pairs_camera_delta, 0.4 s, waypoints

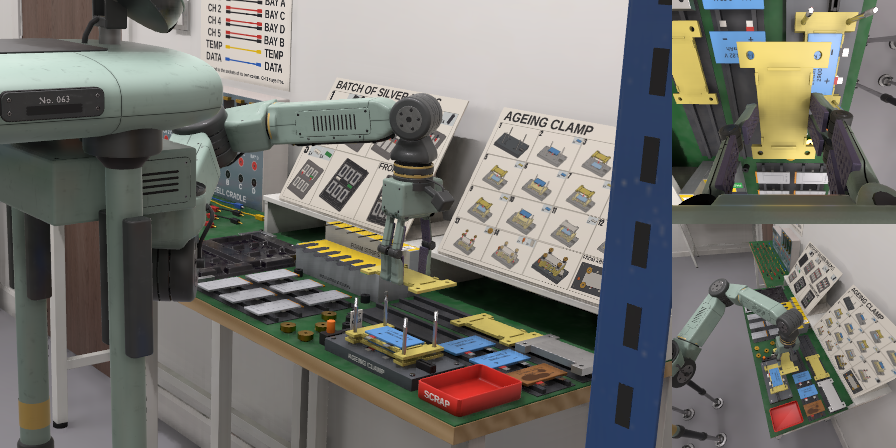R 116 71 1797, -3 97 24, -79 12 -60, 55. Base. Camera 1424, 4 -97 -23

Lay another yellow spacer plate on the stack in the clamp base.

position x=-21 y=+24 z=-59 rotation rx=-0.5 ry=-0.6 rz=-0.1 grip=-10 | base forward=+0 left=+1 turn_left=+0.0
